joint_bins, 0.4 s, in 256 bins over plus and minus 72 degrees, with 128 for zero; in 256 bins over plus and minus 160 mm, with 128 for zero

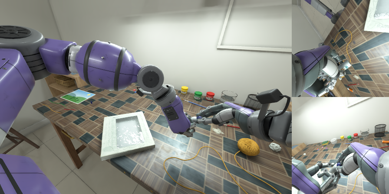R joints 142 43 -106 118 52 -32 120, 550 37 908, -3 78 -62, 100 0 -4, 8, tips 15 34 124, 23 57 125, 6 58 125, -10 43 56. L joints -23 131 59 116 116 -37 -123, 547 72 878, 76 -40 -51, 65 47 60, 17, tips 16 -30 125, 24 -62 125, 6 -61 125, -10 -43 56. Torso joints 247. Camera 210 46 1154, 75 44 -50, 51 -86 0

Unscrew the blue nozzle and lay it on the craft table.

109 133 131 107 82 198 84 0 129 129 127 128 127 128 128 127 127 128 128 128 128 128 128 128 128 128 128 7 127 128 128 128 128 128 128 128 128 128 128 128 128
